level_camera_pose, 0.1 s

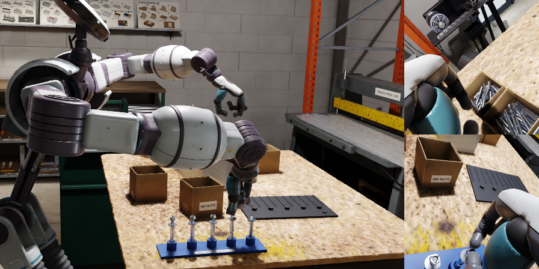R 107 514 1363, -12 99 -1, 34 5 94, 0, tips 24 43 134, 27 70 135, 9 54 84. L 130 393 2149, 0 100 0, -100 0 0, 8, tips 24 -38 133, 26 -79 136, 9 -54 93. Base. Camera 615, 1 21 98, 100 -4 0
R527628591488599499534505594000t500500500i500500500m500500500 L533598787500600500400500500008t500500500i500500500m500500500 B500500500

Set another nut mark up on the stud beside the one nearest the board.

R527629591t500503499i500497499
